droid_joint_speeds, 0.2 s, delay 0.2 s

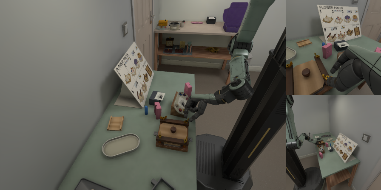R joints -86 -26 114 -46 -90 140, 271 214 89, 33 40 -86, 74 -67 -3, 4, tips 20 39 149, 21 73 151, 8 53 89, -13 48 79. Torso joints 797. Base. Camera 299 803 677, 27 -73 -62, -95 -31 -4

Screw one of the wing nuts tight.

[0.00, -0.01, 0.09, 0.00, -0.06, -0.06, 0.96, 0.000, 0.000, 0.000, 0.000, 0.000, 0.000, 0.000, 0.000, 0.000, 0.000, 0.000, 0.000, 0.000, 0.000, 0.000, 0.00]
